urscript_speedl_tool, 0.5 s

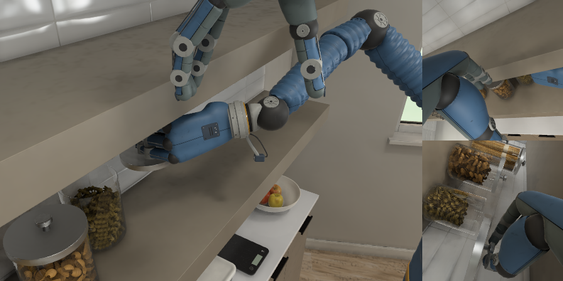R -158 455 787, -79 27 54, -58 -7 -81, 9, tips 26 50 198, 29 99 200, 11 72 101, -19 69 90. L 60 188 503, 0 100 0, 99 0 -15, 154, tips 26 17 196, 37 -167 198, 7 -168 200, -22 -169 194. Camera 699, 0 50 87, 100 0 0

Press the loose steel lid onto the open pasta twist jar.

speedl(in_tool([-0.004, 0.194, 0.087, -0.06, 0.01, -0.02]), a=5) # right
rq_move(255) # right
set_thumb([0.000, 0.000, 0.000]) # right
set_index([0.000, 0.000, 0.000]) # right
set_middle([0.000, 0.000, 0.000]) # right
set_ring([0.000, 0.000, 0.000]) # right
speedl(in_tool([-0.001, -0.001, 0.000, 0.00, 0.00, 0.00]), a=5) # left
rq_move(0) # left
set_thumb([0.000, 0.000, 0.000]) # left
set_index([0.000, 0.000, 0.000]) # left
set_middle([0.000, 0.000, 0.000]) # left
set_ring([0.000, 0.000, 0.000]) # left
